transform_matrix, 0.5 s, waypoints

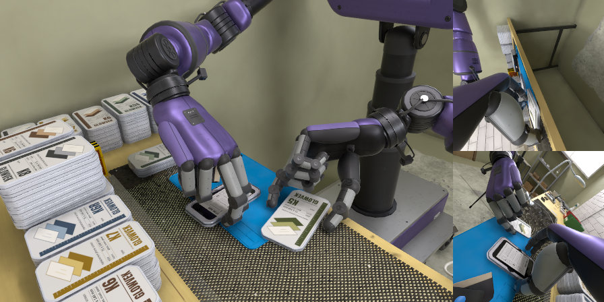R 865 76 793, 8 3 -100, -10 99 2, 105, tips 26 17 218, 41 148 219, 11 148 219, -17 72 108, -38 69 98. L 725 218 781, 82 25 -51, -30 95 -1, 72, tips 26 -16 218, 26 -151 219, 11 -77 127, -17 -69 111, -38 -69 101. Camera 1185 604 1288, -49 -70 -51, -80 60 -6
right matrix: -0.992 -0.098 0.084 0.865 -0.096 0.995 0.027 0.076 -0.086 0.019 -0.996 0.793; gripper: 0.105; thumb: 0.026 0.017 0.218; index: 0.041 0.148 0.219; middle: 0.011 0.148 0.219; ring: -0.017 0.072 0.108; little: -0.038 0.069 0.098
left matrix: -0.484 -0.304 0.821 0.725 -0.167 0.953 0.254 0.218 -0.859 -0.014 -0.512 0.781; gripper: 0.072; thumb: 0.026 -0.016 0.218; index: 0.026 -0.151 0.219; middle: 0.011 -0.077 0.127; ring: -0.017 -0.069 0.111; little: -0.038 -0.069 0.101

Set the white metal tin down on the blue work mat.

right matrix: -0.991 -0.099 0.085 0.863 -0.097 0.995 0.026 0.064 -0.087 0.018 -0.996 0.855; gripper: 0.120; thumb: 0.026 0.008 0.218; index: 0.041 0.155 0.219; middle: 0.011 0.155 0.219; ring: -0.017 0.071 0.115; little: -0.037 0.069 0.104
left matrix: -0.483 -0.311 0.819 0.717 -0.170 0.950 0.261 0.217 -0.859 -0.013 -0.512 0.849; gripper: 0.080; thumb: 0.027 -0.009 0.218; index: 0.027 -0.156 0.219; middle: 0.011 -0.077 0.129; ring: -0.018 -0.070 0.115; little: -0.037 -0.069 0.104
